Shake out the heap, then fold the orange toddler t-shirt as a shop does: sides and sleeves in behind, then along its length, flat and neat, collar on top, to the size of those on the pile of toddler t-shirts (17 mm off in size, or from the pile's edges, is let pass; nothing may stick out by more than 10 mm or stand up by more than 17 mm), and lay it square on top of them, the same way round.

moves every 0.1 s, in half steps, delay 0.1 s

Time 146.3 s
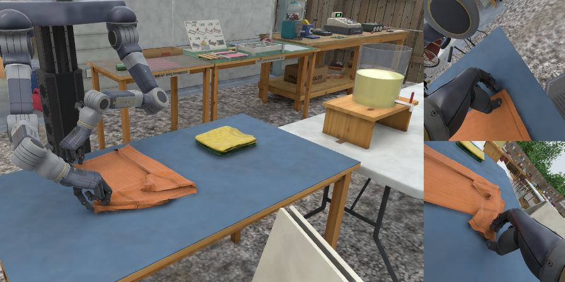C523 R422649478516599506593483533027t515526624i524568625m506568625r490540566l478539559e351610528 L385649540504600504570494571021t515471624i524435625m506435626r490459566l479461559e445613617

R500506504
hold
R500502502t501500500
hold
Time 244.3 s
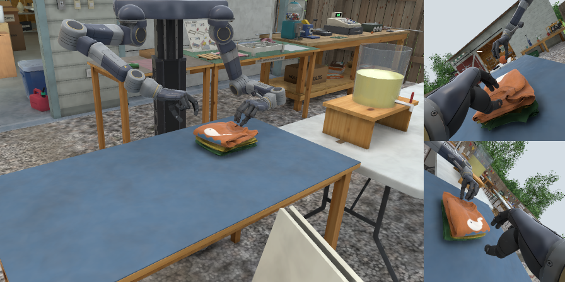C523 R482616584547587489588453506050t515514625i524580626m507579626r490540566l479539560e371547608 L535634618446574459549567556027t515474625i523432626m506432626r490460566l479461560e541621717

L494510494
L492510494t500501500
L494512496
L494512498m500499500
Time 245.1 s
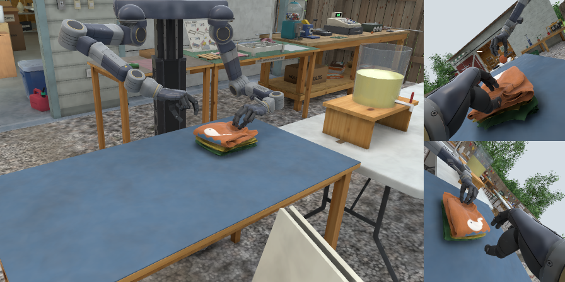C523 R482616584547587489588453506050t515514625i524580626m507579626r490540566l479539560e371547608 L534638616446574459549567556022t516468623i524431626m506431626r490460566l479461560e540621716

Lt499511502
Lt498514502
Lt498516503
Lt498517503
Lt498518503
L494506498t498520503
L494500498t498521503
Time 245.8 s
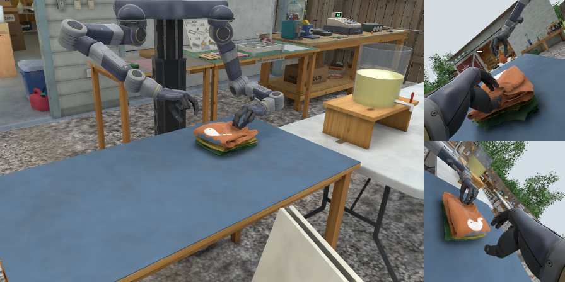C523 R482616584547587489588453506050t515514625i524580626m507579626r490540566l479539560e371547608 L534638616446574459549567556023t516469623i524431626m506431626r490460566l479461560e541621715

L496498500t498521502
L498498500t498519501m500501500
L498500502t498518501
L500502502
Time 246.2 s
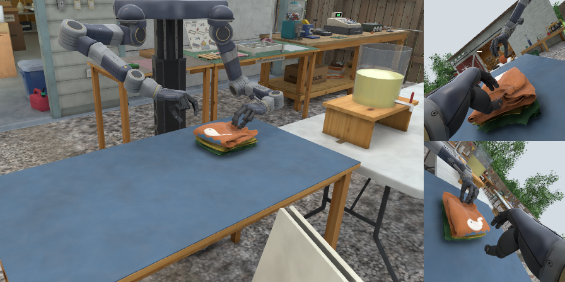C523 R481616584547587489588453506050t515514625i524580626m507579626r490540566l479539560e370547608 L533636615446574459549567556030t515476624i524431626m506431626r490460566l479461560e540622715

L500504502t498514501
L498504500t499508501i500501500m500501500
L496506498t500498499i500503499m500502499l500500499
L496506498t500498500i500502500m500501500l500499500
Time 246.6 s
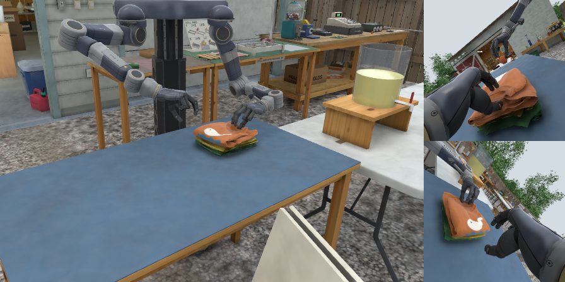C523 R481616584547587489588453506050t515514625i524580626m507579626r490540566l479539560e371547608 L533636615446574459549567556030t515477625i524432626m506432625r490460566l479461560e540622715

L494506496t500495499i500503499m500502499e506496500
L490502494t500499500i501500500m500501500
L492500496t500498500i500502500m500502500
L492500498t501492498i499504499m500504499r500499498l500500498
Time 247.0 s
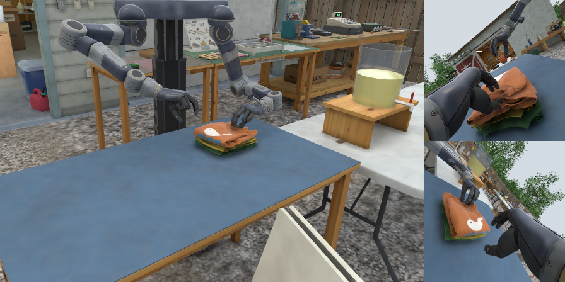C523 R482616584547588489588453506050t515514625i524580626m507579626r490540566l479539560e371547608 L531636614446574460549567556024t515473624i524434625m506434625r490460566l479460560e541621715

L494500498t500499500i499500500m500501500r500499500l500501500
Li500498500m500498500
Lt499504501m500497501r500500501l500500501
hold
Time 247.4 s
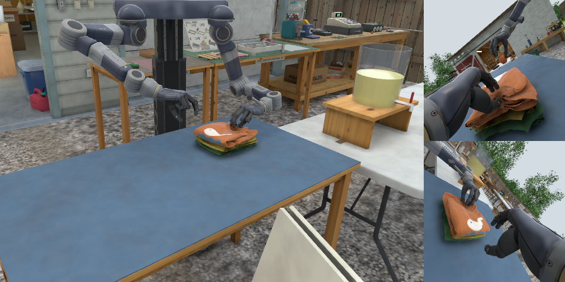C523 R482616584547587489588453506050t515514625i524580626m507579626r490540566l479539560e371547608 L531637613446574459549567556023t515472624i523434625m506434625r490459566l479461560e541621715

Lt500501500m500500501
L500498502502500496500t500498500i500501500m500501500
L500498502508500492500t500493499i500503500m500504499r500500498l500500498
L498498500514500488500t500497500i500501500m500503499r500501500l501500500
L498498500514500486500t501491498i499505499m500506498r500500498l501500498
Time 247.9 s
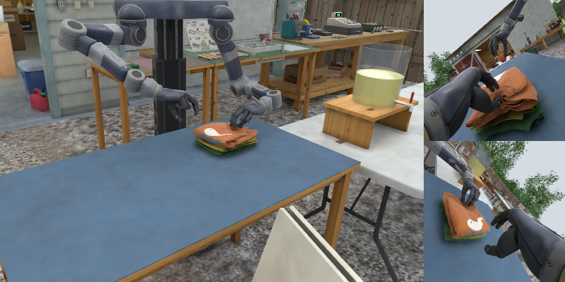C523 R482616584547587489588453506050t515514625i524580626m507579626r490540566l479539560e371547608 L531637613449578463552562559018t515468624i524436625m506436625r490459565l478461559e543620715

L498496500514500486500t500501500i500501500m500501500r500500501l500500501
L498496500514500488500t500495499i500503499m500502499r500500499l500500499
L498498500514500488500t499503501i501499501m500499501r500500501l500500501
L496500500514500486500t500497500i500501500m500502500r500500499l500500499
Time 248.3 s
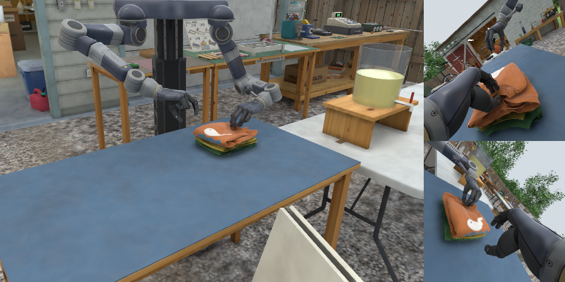C523 R482616584547587489588453506050t515514625i524580626m507579626r490540566l479539560e371547608 L531637613457586472557550565011t515465623i523438624m506439624r490460565l479461559e549618714

L496500500514500486500t501491498i499504499m500505499r500500497l500500498
L498502500512500488500t501488496i499507498m500507498l501500497
L498502500512500488500t501491497r500500497e530482491
L498502500514500486500t500499500i500502500m500501500r500500497l501499498
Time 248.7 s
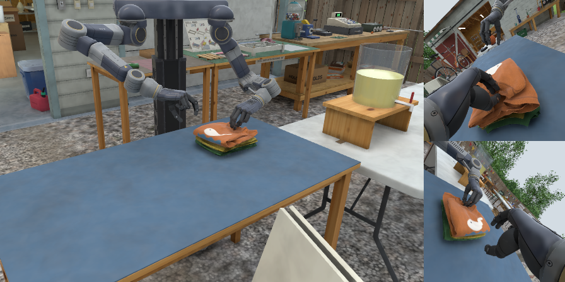C523 R482616584547587489588453506050t515514625i524580626m507579626r490540566l479539560e371547608 L531637613466592482561537570000t516457621i523442624m506444623r490460562l479461556e555614712

L498500502512500490500t501492497i499505498m499504498l500500498
L500500502506500494500t502484493i499509497m499508496r500500497l500500498
L502500504498500500500t502481491i498511496m499510496l500500498
L502498506490500508500t502481491m500509496r500499498l500499498
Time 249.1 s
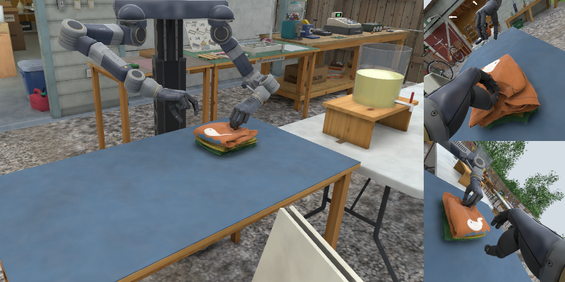C523 R482616584547587489588453506050t515514625i524580626m507579626r490540566l479539560e371547608 L531638613471595488563528572000t516456621i523443624m506447622r491460559l479460554e557612711

L502498506490500510500t502480490i498512495r499499498l500499498
Li498513495m500508496
Lt502479490r499499499l500499499
Lr500499499
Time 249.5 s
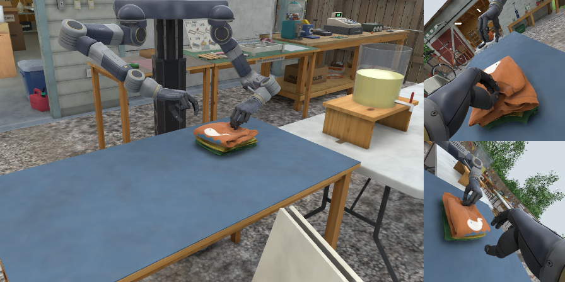C523 R482616584547587489588453506050t515514625i524580626m507579626r490540566l479539560e371547608 L531638614467593484562534571000t516456621i522442624m507447623r490458556l478458551e555614712

L500500502t502480490l500499499
Lt502479490i498514495m499509496r500499499
Lr500498499
hold
Lt502478489i498515494m499510495
hold
Lt502477489
hold
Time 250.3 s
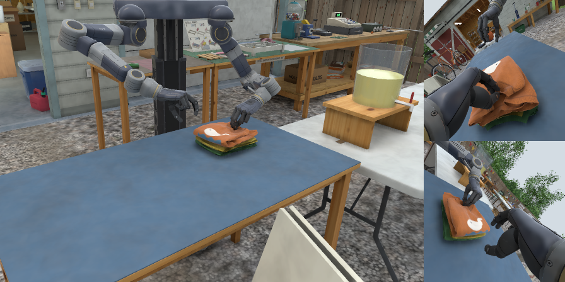C523 R482616584547587489588453506050t515514625i524580626m507579626r490540566l479539560e371547608 L531638614467593484562534571000t516456622i522443625m508448623r490457556l478458551e555614712

L500498502498500500500
L502496504496500502500t502477488i498516494
L504492506492500506500
L506488508490500510500m497511494
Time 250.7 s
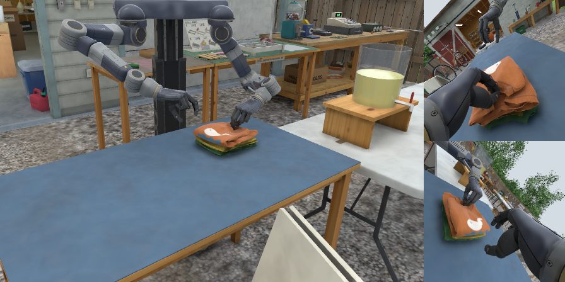C523 R482616584547587489588453506050t515514625i524580626m507579626r490540566l479539560e371547608 L531637614465592481561538569000t517456622i523443625m508448623r490457556l478458551e553615713

L506488508488500512500t502476488
L506488508488500510500
L506490508490500508500
L504492506494500506500
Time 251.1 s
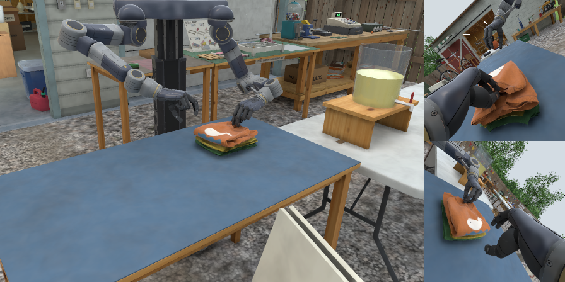C523 R482616584547587489588453506050t515514625i524580626m507579626r490540566l479539560e371547608 L533634615459587473558548566000t516455622i523443625m504451622r490457556l478458551e549617715

L500494504498500504500
L498498502
hold
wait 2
L502496504498500502500
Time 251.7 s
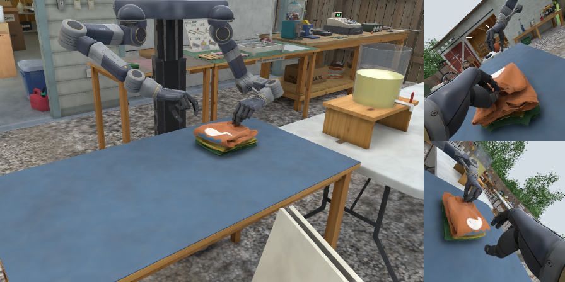C523 R482616584547587489588453506050t515514625i524580626m507579626r490540566l479539560e371547608 L533634615457586472557550565000t516455622i523442625m504451622r490457556l478458551e549617716

L504492504496500502500
L504488506494500502500
L506486508492502504500
L508486510492502504500
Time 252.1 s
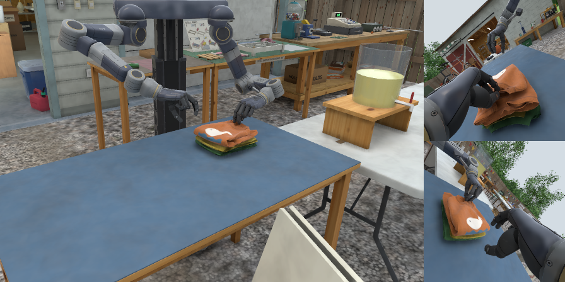C523 R482616584547587489588453506050t515514625i524580626m507579626r490540566l479539560e371547608 L534632616455584469556554563000t516455622i523442625m504451622r490457556l478458551e548618716

L510488510492502504500
L510494510492502504500
L510498510492500506500
L510498510492500506500e494502508
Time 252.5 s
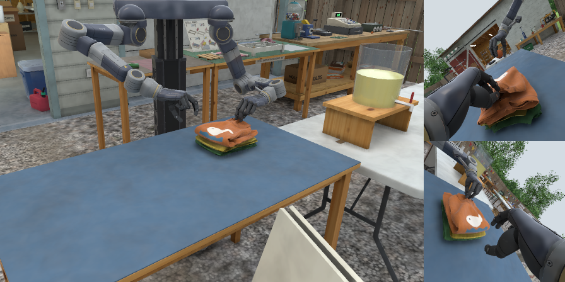C523 R482616584547587489588453506050t515514625i524580626m507579626r490540566l479539560e371547608 L536630618452580464555559559000t516455622i523442625m504451622r490457556l478458551e546619717

L510498512492500504500e496500508
L512500512494500502500
L512500512494500504500
L510500512494500504500
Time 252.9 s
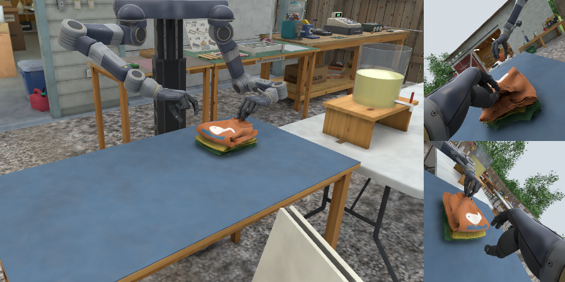C523 R482616584547587489588453506050t515514625i524580626m507579626r490540566l479539560e371547608 L538630620450577460553564556000t516455622i523442625m504451622r490457556l478458551e544619719

L510500512494500504500
L508500510496500502500
L506500508
L504498504498500500500
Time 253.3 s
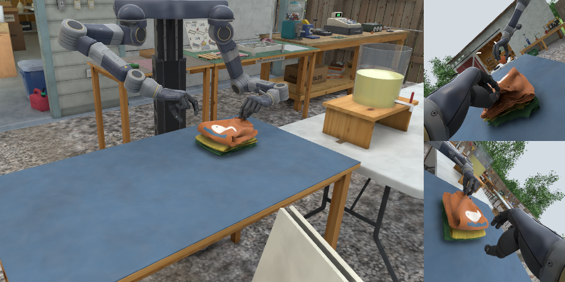C523 R482616584547587489588453506050t515514625i524580626m507579626r490540566l479539560e371547608 L540630622449575457552566554000t516455622i523442625m504451622r490457556l478458551e543620719

hold
L498500502
hold
hold
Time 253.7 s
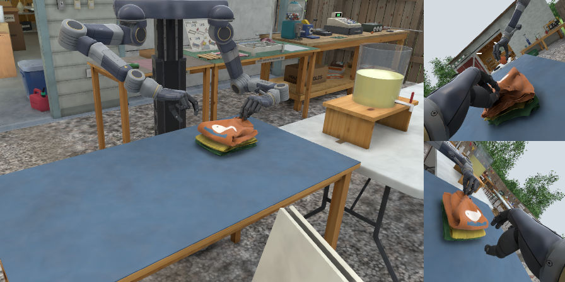C523 R482616584547587489588453506050t515514625i524580626m507579626r490540566l479539560e371547608 L540630622449574457552567553000t516455622i523442625m504451622r490457556l478458551e543620719

hold
hold
L500498502
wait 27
L502502504498500502500
L504504506498500504500
L506506508496500506500
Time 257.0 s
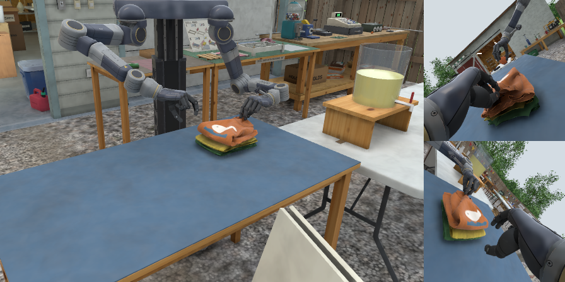C523 R482616584547587489588453506050t515514625i524580626m507579626r490540566l479539560e371547608 L541630622448573456551568552000t516455622i523442625m504451622r490457556l478458551e542620719

L508510508494500506500
L508514508494500506500
L506514506494500506500
L504514504494500504500
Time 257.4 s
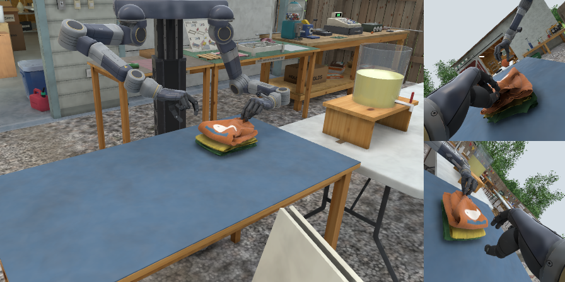C523 R482616584547587489588453506050t515514625i524580626m507579626r490540566l479539560e371547608 L542633623445569453548572550000t516455622i523442625m504451622r490457556l478458551e541621719

L502514504494500504500
L502516504494500504500
L502514502
L500510502498502502500
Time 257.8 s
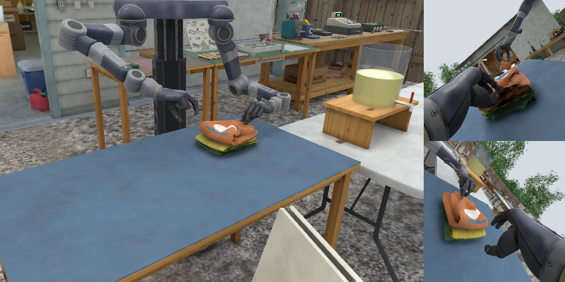C523 R482616584547587489588453506050t515514625i524580626m507579626r490540566l479539560e371547608 L543636624443565450546576546000t516455622i523442625m504451622r490457556l478458551e540621718

L500508502
L500502502498500500500
hold
hold
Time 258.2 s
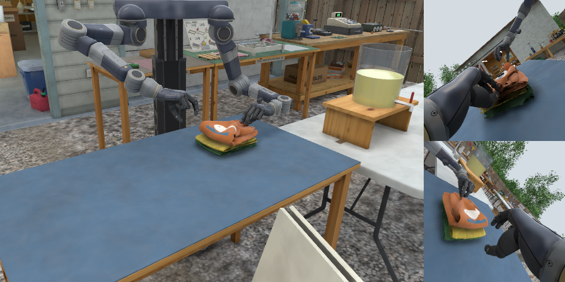C523 R482616584547588489588453506050t515514625i524580626m507579626r490540566l479539560e371547608 L543637623442564450546577545000t516455622i523442625m504451622r490457556l478458551e540621718

hold
Lm501507496
L500498502t502484492i498513495m501504498r500501502l500501501
Lt500498499i499505498m502497501r500503504l500501503
L502498504t499509502i500499500m502490503r500502506l501503506
Lt498512502i500498500m502488503l501501505
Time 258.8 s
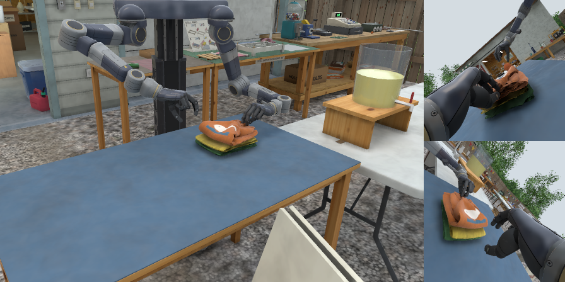C523 R482616584547587489588453506050t515514625i524580626m507579626r490540566l479539560e371547608 L543637624442564450546577545000t517457623i523442625m505448623r490459560l478460554e540621718

L500498502t498512502i500497500m502489503r500500503
Lt499506501m501496501r500500502l500500502
Lt500504500i500497500m500497500r500500502l500500502
Lr500500502
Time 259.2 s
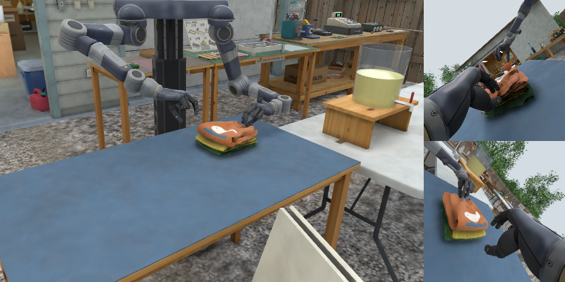C523 R482616584547587489588453506050t515514625i524580626m507579626r490540566l479539560e371547608 L543637624442564450546577545014t515468624i523439625m507438625r490459563l478461558e540621718

L500498504t500503500i500496500m500497500r500500502l500500502
L500496504t500503500i500496500m500497500
L502496504r500501501
L506498506r500501501l501500500
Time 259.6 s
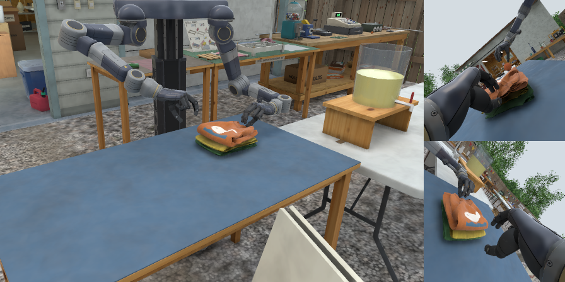C523 R482616584547587489588453506050t515514625i524580626m507579626r490540566l479539560e371547608 L543637624442564450546577545021t515471624i524435625m506435625r490459565l478461560e540621718

L510498512t500502500i500498500m500498500e510496506
L516498518e510494510
L521498523t500502500m500498500
L521498521502500500500i500499500
